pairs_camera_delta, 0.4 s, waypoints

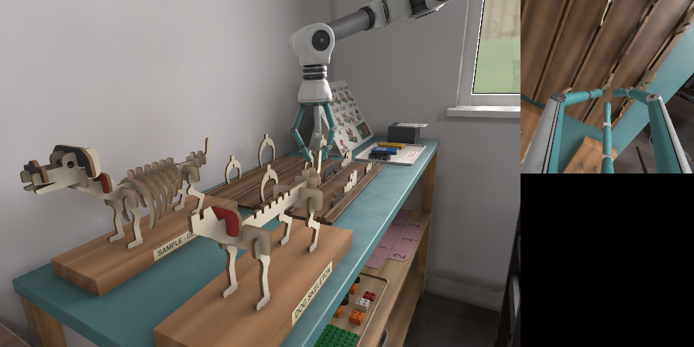R 146 -40 922, 6 96 29, 85 10 -51, 23, tips 0 -18 200, 15 9 199, -15 9 199. Base. Camera 342, -5 -96 -29

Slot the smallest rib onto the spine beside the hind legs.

position x=+6 y=+26 z=+17 rotation rx=+0.3 ry=+0.0 rz=+0.3 thumb thumb_x=+0 thumb_y=+0 thumb_z=+0 index index_x=+0 index_y=+0 index_z=+0 middle middle_x=-1 middle_y=+0 middle_z=+0 | base forward=+0 left=+0 turn_left=+0.0
